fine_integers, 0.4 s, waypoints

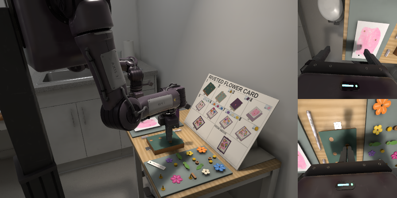R 407 -134 51, 0 0 -100, -31 -95 0, 3. L 452 173 71, 0 0 -100, -31 -95 0, 110. Base. Camera -127 -729 567, 55 75 -37, 79 -61 -6
40681,-13405,5071,30978,-4948,-28,308,45203,17282,7106,30990,-4934,25,11000,0,0,0

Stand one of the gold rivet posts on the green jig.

40775,-13509,4310,31049,-4931,-12,344,45221,17282,7099,30987,-4932,17,11000,6,2,0
